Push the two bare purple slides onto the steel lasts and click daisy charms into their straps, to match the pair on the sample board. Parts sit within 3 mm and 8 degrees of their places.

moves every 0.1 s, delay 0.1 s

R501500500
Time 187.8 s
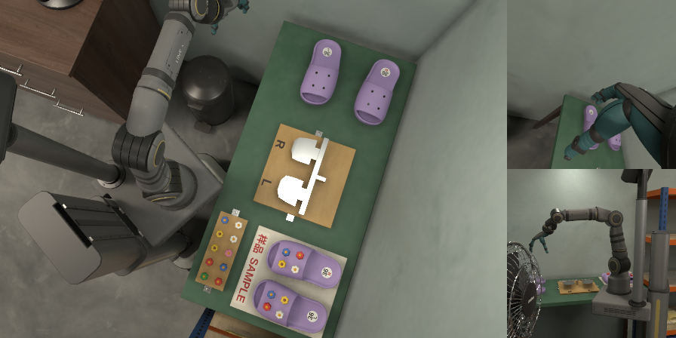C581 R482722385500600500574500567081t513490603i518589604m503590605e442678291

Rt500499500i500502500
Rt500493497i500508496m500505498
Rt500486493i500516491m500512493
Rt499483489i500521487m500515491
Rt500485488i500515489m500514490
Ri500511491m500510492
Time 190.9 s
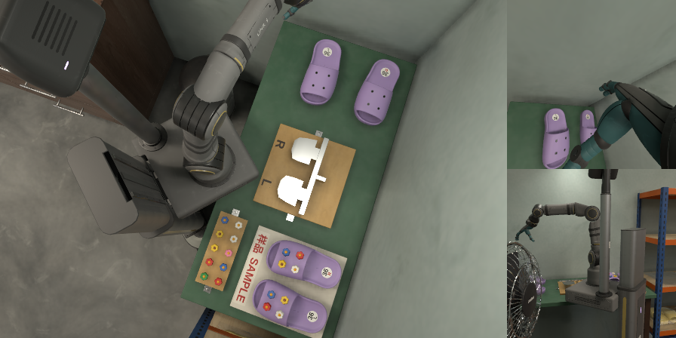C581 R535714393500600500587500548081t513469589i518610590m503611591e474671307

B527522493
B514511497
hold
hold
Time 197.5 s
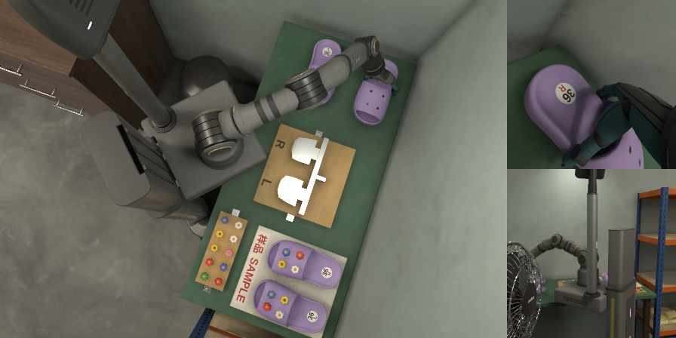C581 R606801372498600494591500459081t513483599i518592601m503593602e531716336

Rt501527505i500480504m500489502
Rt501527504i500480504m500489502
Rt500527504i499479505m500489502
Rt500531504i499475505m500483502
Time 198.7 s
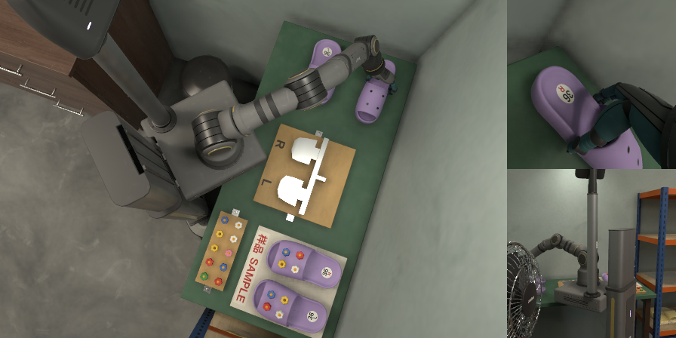C581 R606800372498600494591499459071t512496604i517579606m503580605e531716336

hold
hold
hold
hold
R500494499
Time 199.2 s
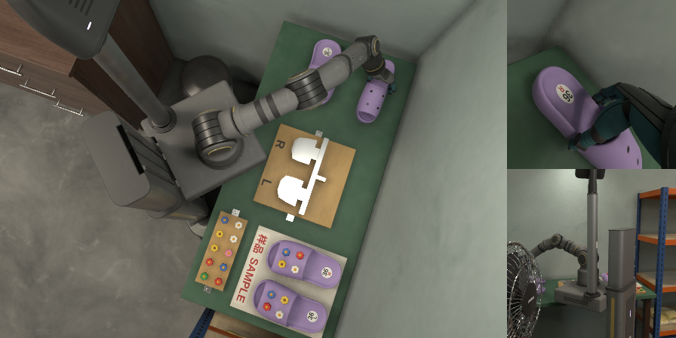C581 R606800372498600495591500459064t512499605i518575606m504576605e531716336

R500483499
R501471500
R500461500499500500500
R499451501498500501500
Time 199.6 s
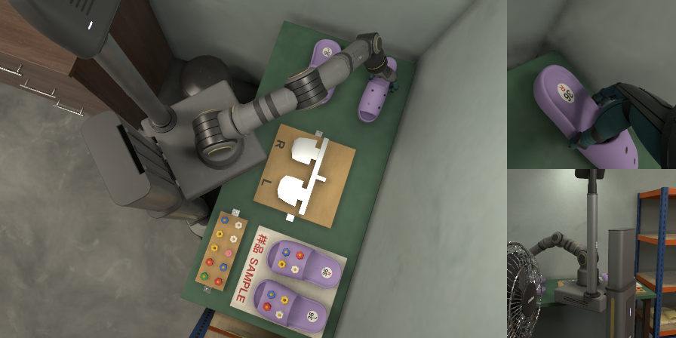C581 R606794372498600494591500459061t512501606i518574606m504576605e531713335

R495445502
R483447506497500501500
R469455510497500501500
R457469515497500502500t503527499e481472499
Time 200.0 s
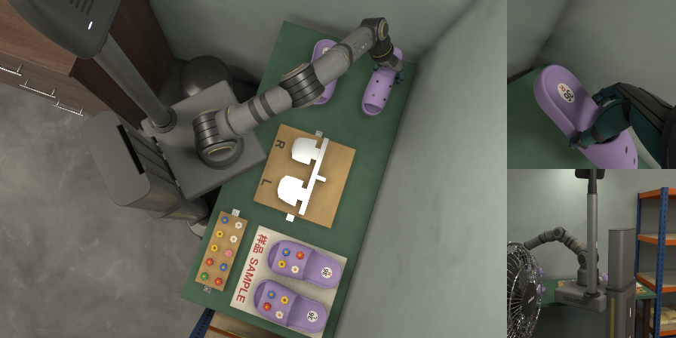C581 R603777373497600492591499459060t512502606i518574606m504576605e527705334

R454481517497500502500e482477500
R459490514
R469494511498500501500
R481497506
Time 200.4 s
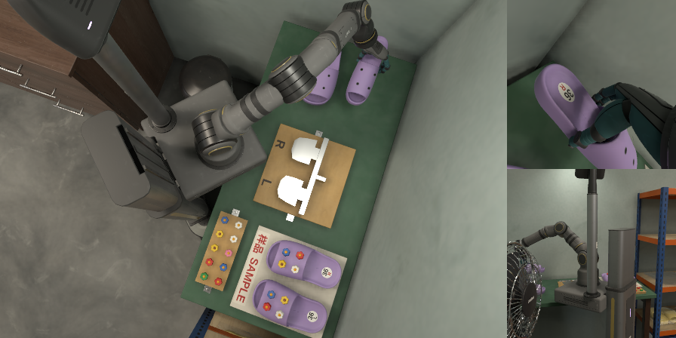C581 R588770379496599489591499459060t513502606i518574606m504575606e521696334

hold
hold
hold
hold
B496501496
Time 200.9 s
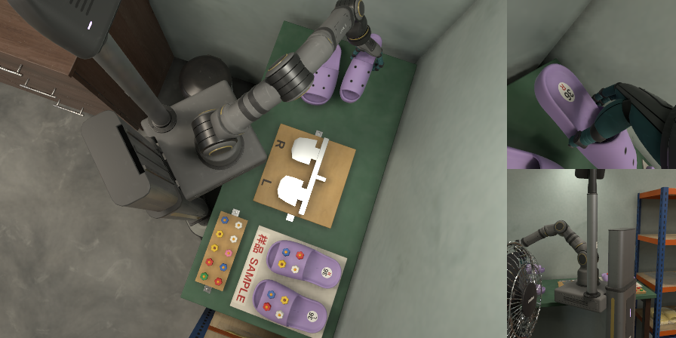C581 R585770380495599488591500459060t513502606i518574606m504575606e519694334

B484502485
B469505470
B455507458
B448509450
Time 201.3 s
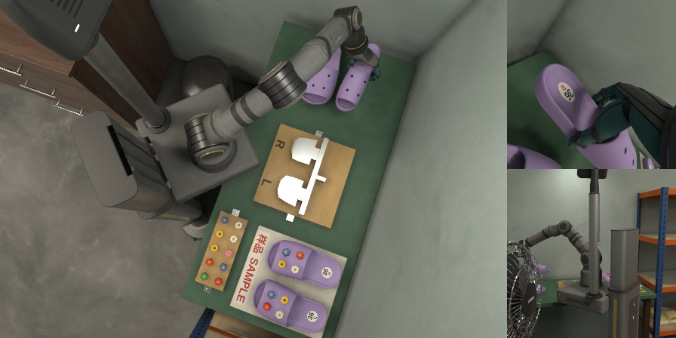C581 R581770369494599489589500454060t513502606i518574606m504575606e514694329

B447509449
B453508455
Rt501526500i499480498m499491500 B464506466
B480503481
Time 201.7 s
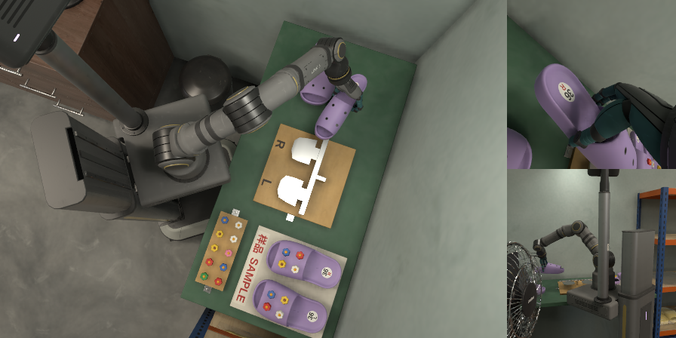C581 R567770346493599490581500442060t513502606i518574606m504575606e496694315

B490504491
B487512492
B476523487
B469529484
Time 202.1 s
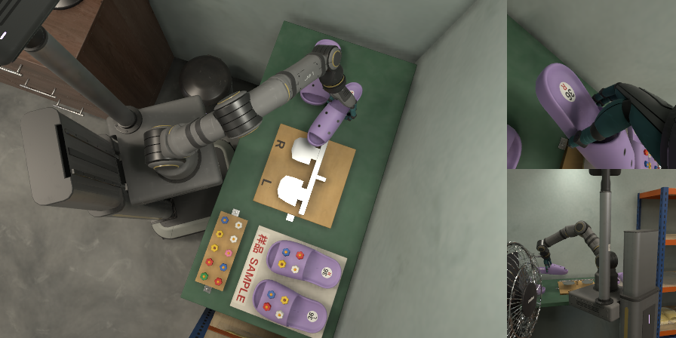C581 R563771342492599490579500439060t513502606i518574606m503575606e489694313

B470528484
Rt500526499m501491499 B477521487
hold
hold
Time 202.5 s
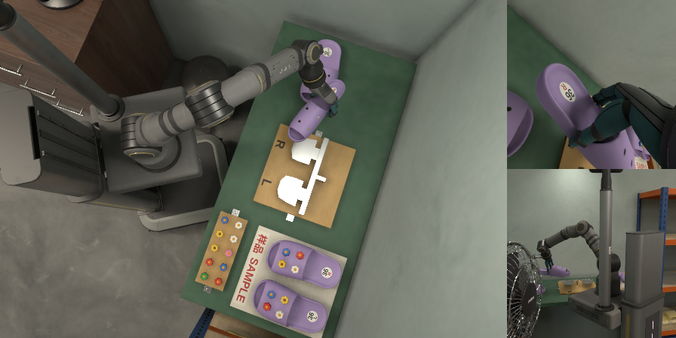C581 R550770344493599490577499436060t513502606i518574606m503575606e475694318

hold
hold
hold
hold
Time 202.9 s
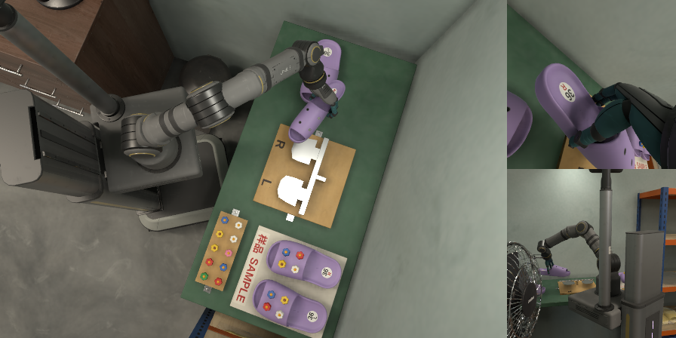C581 R551770344492599490577500436060t513502606i518574606m504575606e475694318

hold
R492500497500506500500
R483500493500513500500
R470500489500522500500
R461500485500529500500
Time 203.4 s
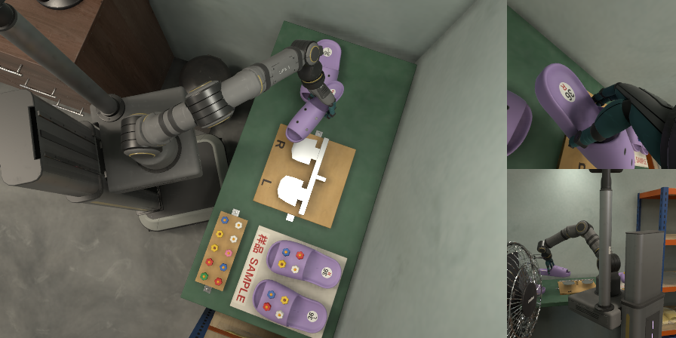C581 R548770343492599491573500431060t513502606i518574606m504575606e474694318

R453502483500534501500
R450503481500537501500
R448504481500538502500
R448505481500539504500e493492493
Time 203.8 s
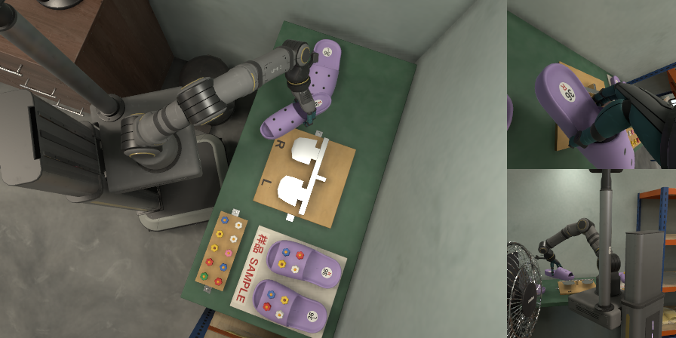C581 R534771338489599495543500410060t513502606i518574606m504575606e470689318

R448507480500539506500e495494490
R450510480501539507500
R453514482501538508500
R459520484501535507500
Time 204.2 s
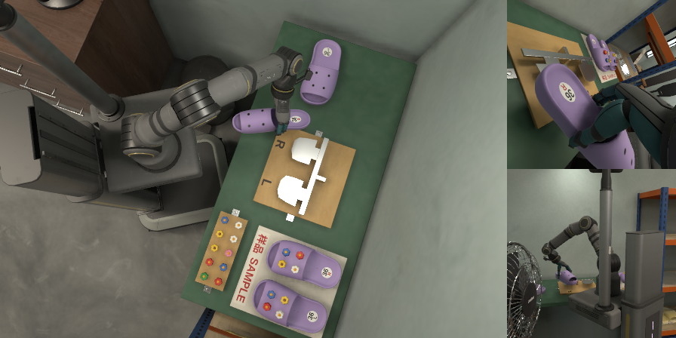C581 R516773332484599502499502400060t513502606i518574606m504575606e468687316

R470530488501525506500
R481539491
R490538495
R496530498
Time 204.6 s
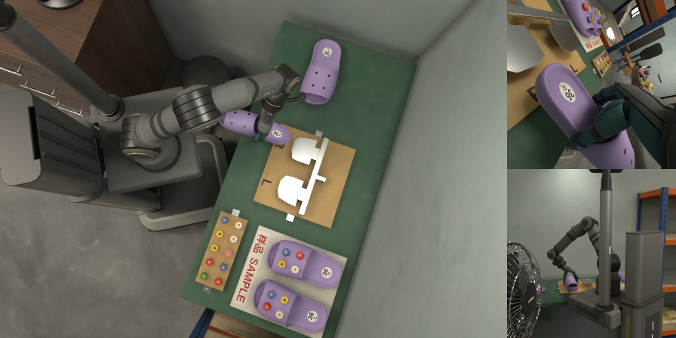C581 R504783328480597509467502406060t513502606i518574606m504575606e470688313

R499518499
hold
hold
hold
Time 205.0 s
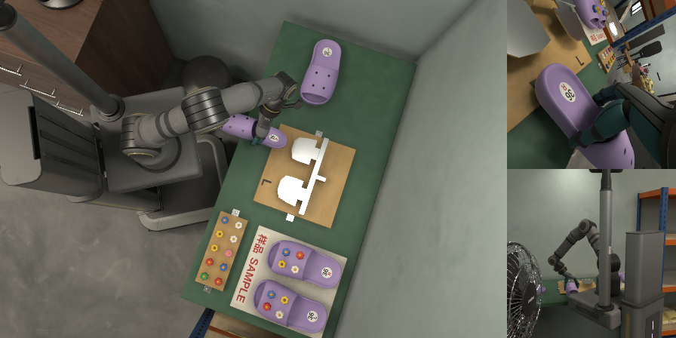C581 R503791328479597509466502406060t513502606i518574606m504575606e473691314

hold
R503506498500501502500
R507512496501501503500e512514496
R515514493501501503500
R523510491
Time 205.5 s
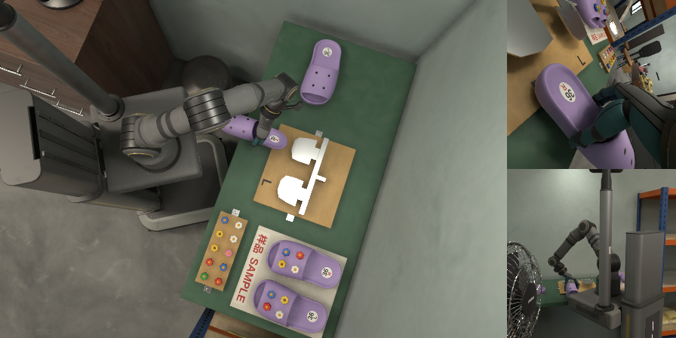C581 R504793327477597509466501406060t513502606i518574606m504575606e475693314

R530506489500500499500
R534503488499500498500
R536502487499500496500
R536501487498500495500
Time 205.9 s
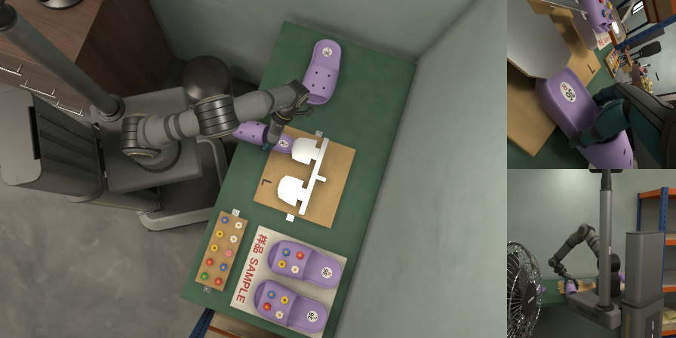C581 R513796324477597510465501406060t513502606i518574606m504575606e479699313

R533501488498500495500
R527501490499500496500
R517501494499500497500
R508500497
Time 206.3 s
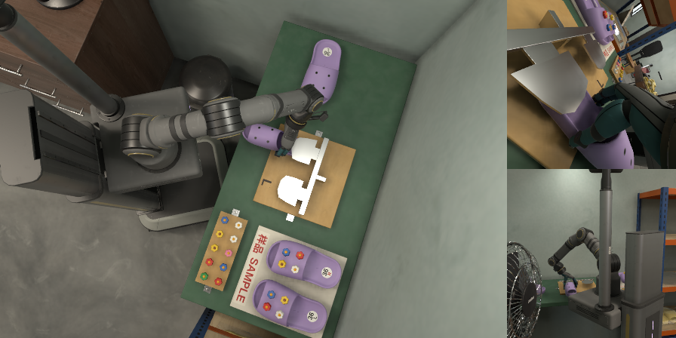C581 R525797320482598508465501406059t513502606i518574606m504575606e482704313

R503499499
hold
hold
hold
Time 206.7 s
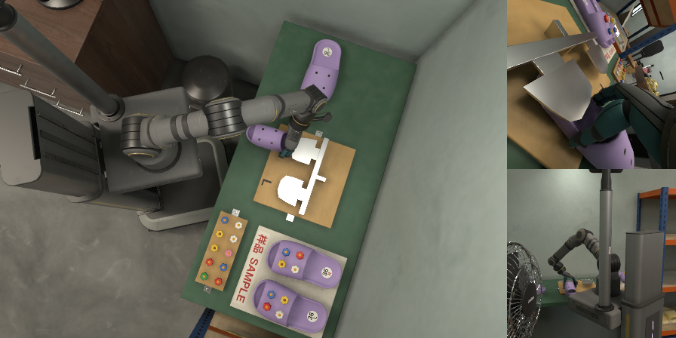C581 R527797319483598507465501406059t513502606i518574606m504575606e483705314

Rt500513501i500490500m500495500
Rt500499500i500499500m500499500
Ri500501500m500501500
Rt500499500i500502500m500502500
Ri500502500m500502500
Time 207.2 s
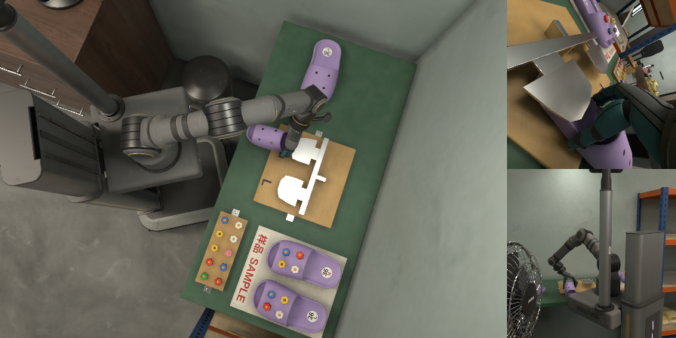C581 R527797319483598507465501406064t513499606i518575606m504576606e483705314

Rt500499500i500502500m500503500
Rt500491497i500512499m500513499
Rt500481491i499520494m500518496
Rt500476487i499524489m500522491
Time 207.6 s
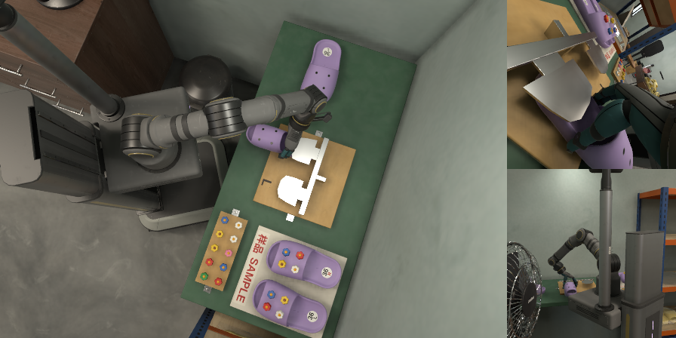C581 R527797319483598507465501406072t513496605i518581606m504581606e483705314

Rt499479486i499515491m500517490
Rt500490492i500512492
Rt500498498i501508494m500505496
Rt500502502i501507494
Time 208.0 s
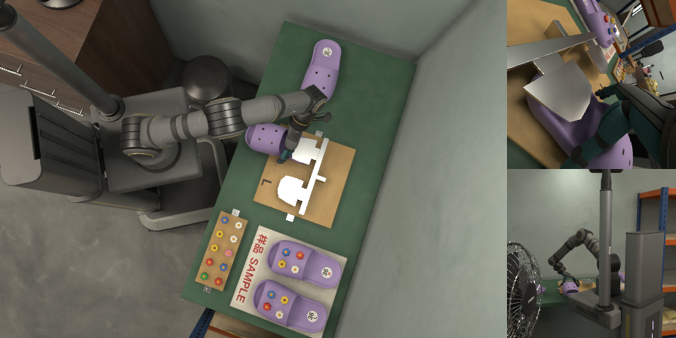C581 R527797319483598507465501406081t512471591i517601599m504603597e483705314

Ri501505495
Ri500504496
hold
Ri500503497
Ri500503497
Ri500503497
Ri500503497
Ri500503497
Ri500503497
Ri501503497
Ri501503497
Ri501503497
Ri500502497
Ri500502497
Ri500502497
Ri500503497
Ri500503497
Ri500503497
Ri500503497
Ri500503497
Ri500503497
Ri500503497
Ri500503497
Ri500503497
Ri501503497
Ri501503497
Ri501503497
Ri500502497
Ri500502497
Ri500502497
Ri500503497
Ri500503497
Ri500503497
Ri500503497
Ri500503497
Ri500503497
Ri500503497
Ri500503497
Ri500503497
Ri501503497
Ri501503497
Ri501503497
Ri500503497
Ri500502497
Ri500502497
Rt500501501i500499500m500499501
R499492500500500499500t500506504i500479509m500493505
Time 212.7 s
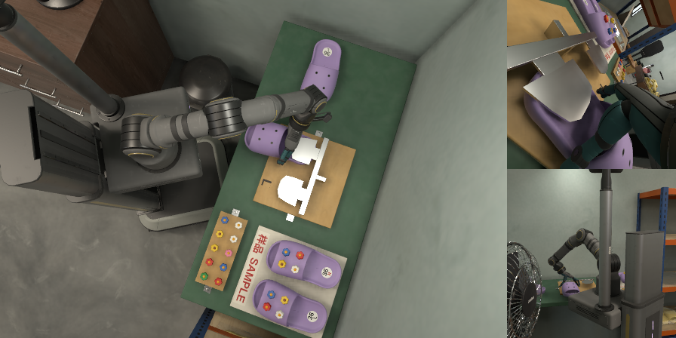C581 R527797319483598507465501406081t513473594i518605596m504605595e483705314

R499481500500500498500t500512507i500474509m500488508
R497464500499500497500t500511507m500487508e486477495
R494451501498500496500t500508505i500501500m500487506e480469495
R480455506497499495500t500505503m500487503
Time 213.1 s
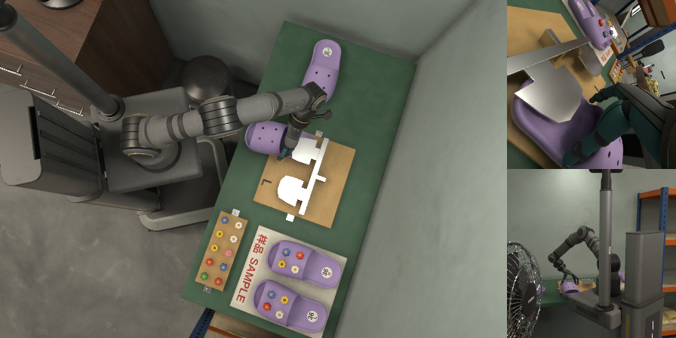C581 R526789319486599507465501406081t512484600i518579606m504594603e480701313

R461470512497499494500t500505502m500488501
R444489517497499494500t500509503m500488500
R436501519497500494500t500513502m500488500
R433508519497500495500m500495500
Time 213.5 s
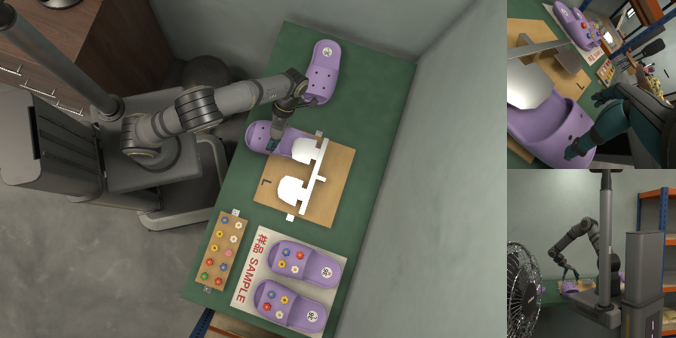C581 R513780323494600503467501406080t512491604i518588605m504579605e470688313

R434511519498500495500t500511500m500495500
R442521517498500496500t500502500i500498501m500499500e485492508
R454533514t500509501i500490503m500494500
R470539509t500503500i500497501m500498500e513511513
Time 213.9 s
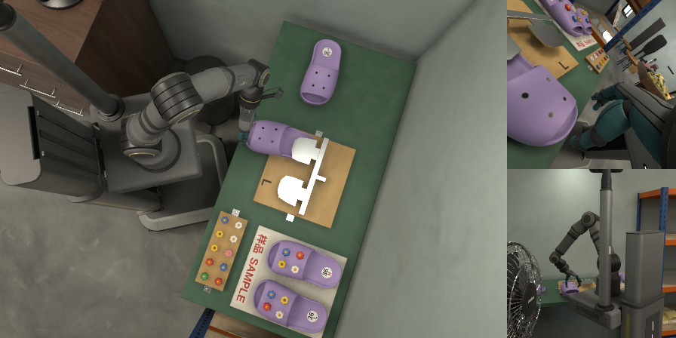C581 R492785329500600500467500406066t512502605i518587605m504573605e460681317

R483535505500500500500t500504500i500493500m500499500e513512518
R492524502t500501499i500493499e507508516
Rt500501500i500492499
Ri500497500
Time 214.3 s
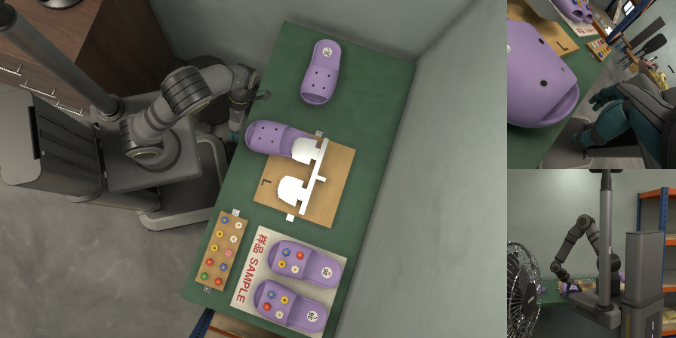C581 R486796331501600500467500406055t513506605i518577606m504571605e464684322

Rt501515499i500495501m500495499
Rt500501500i500498500m500501500
Rt500505500i500497500m500499500
R503500498t500493500i500499499m500503500
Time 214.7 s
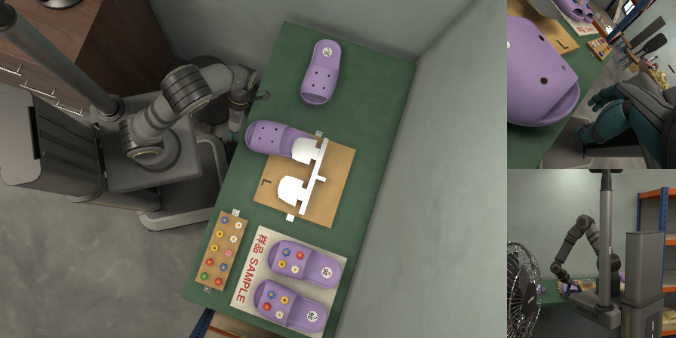C581 R486796331501600500467500406045t513513605i517572606m504570605e464685323

R512500495t500495500
R523500491
R532500489
R537500487
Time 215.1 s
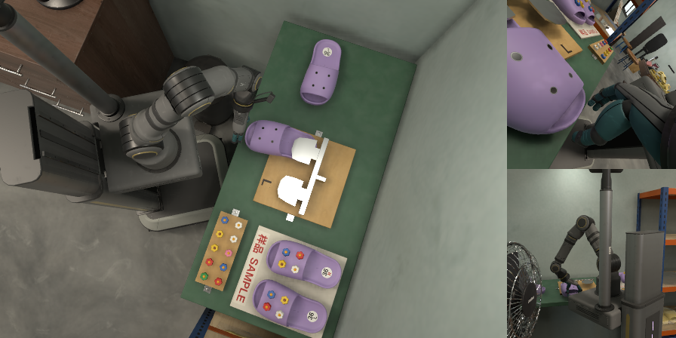C581 R490796330500600500467500406051t513508605i518571605m504572605e465685322

R539500486
R540500485500500500500
R540500485
R538500486
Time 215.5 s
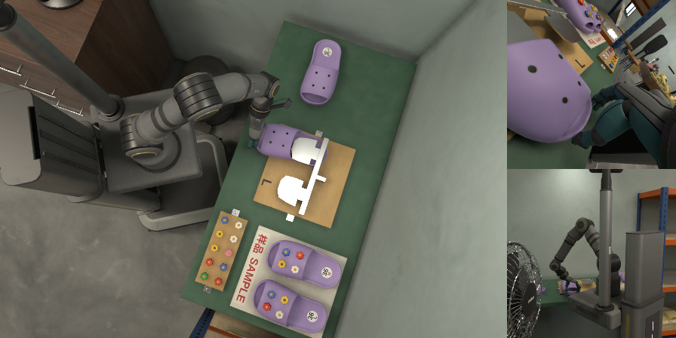C581 R503796325500600500467500406053t512506605i517572605m504572605e469689321

R535500487
R529500489
R523500492
R518500493i501499500
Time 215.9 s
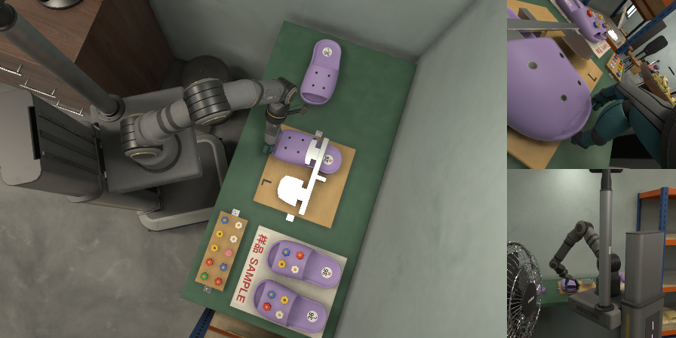C581 R515796321500600500467500406053t512506605i517572605m504572605e474693319

R515500494
R513499495
R509500497
hold
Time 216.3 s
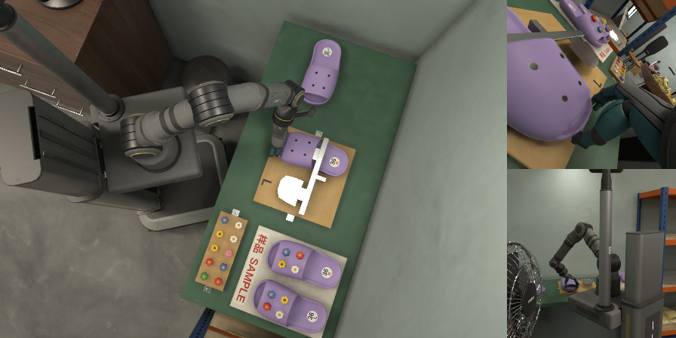C581 R520796319500600500467500406053t512507605i517573605m504572605e475695319

hold
Ri501497500
Rt503501500
R501499500t503499500i501498500m500502500
R495495502500499500500t503492500i502505501m500507501
R487489505500497500500t503484499i502512500m500513500e491488497
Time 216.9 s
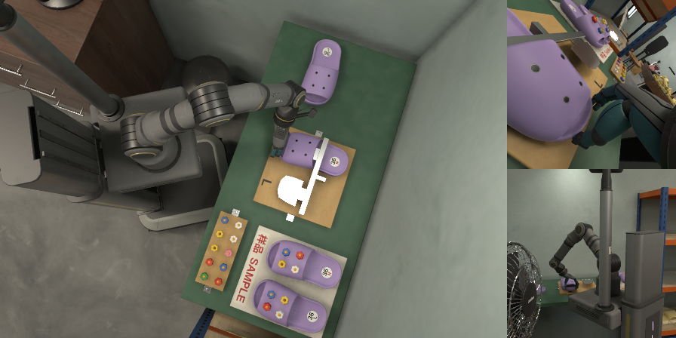C581 R520796319500600500467500406054t512507604i517573605m504573605e476696319

R482474507500491500500t502480497i502519498m500517500
R483457507500484500500t500483495i500518494m500518496
R492447515500476500500t499485493i499517491m500515494
R504447525500471501500t501484491i498516490m500514492
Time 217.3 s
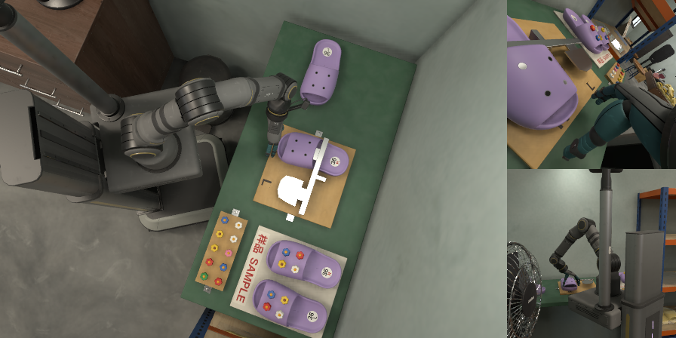C581 R515786321501600500478500402081t514486602i519592602m504592604e470689318

R518460539500469501500t499488492i499512492m500512492
R529475548500470501500t498493495m500509494
R536488554500471500500t499497497
R539495556500473500500
